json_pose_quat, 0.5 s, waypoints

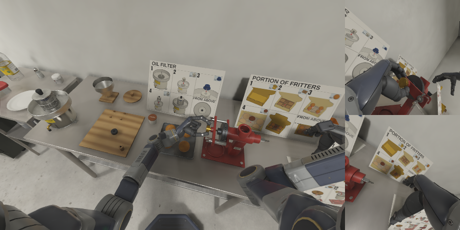R 358 -477 1071, 0 0 -100, 91 -42 0, 96, tips 15 -12 123, 21 106 124, 4 106 125, -13 107 122, -28 104 102. L 483 -152 992, -25 -97 0, -89 23 -39, 29, tips 16 -24 123, 24 -68 125, 6 -69 125, -10 -42 56, -22 -42 51. Base. Head 0 50. Camera 111 -2 1527, 64 0 -77, 0 -100 0
{"right": {"position": [0.358, -0.477, 1.071], "rotation": [0.002, -0.843, -0.538, 0.000], "gripper": 0.096, "thumb": [0.015, -0.012, 0.123], "index": [0.021, 0.106, 0.124], "middle": [0.004, 0.106, 0.125], "ring": [-0.013, 0.107, 0.122], "little": [-0.028, 0.104, 0.102]}, "left": {"position": [0.483, -0.152, 0.992], "rotation": [0.461, 0.314, -0.634, 0.535], "gripper": 0.029, "thumb": [0.016, -0.024, 0.123], "index": [0.024, -0.068, 0.125], "middle": [0.006, -0.069, 0.125], "ring": [-0.010, -0.042, 0.056], "little": [-0.022, -0.042, 0.051]}, "base": [0.000, 0.000, 0.000], "head": [0.002, 0.871]}

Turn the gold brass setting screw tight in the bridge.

{"left": {"rotation": [0.616, 0.508, -0.491, 0.349], "gripper": 0.032, "thumb": [0.015, -0.023, 0.124], "index": [0.024, -0.070, 0.126], "middle": [0.006, -0.070, 0.125], "ring": [-0.010, -0.040, 0.064], "little": [-0.022, -0.040, 0.056]}}
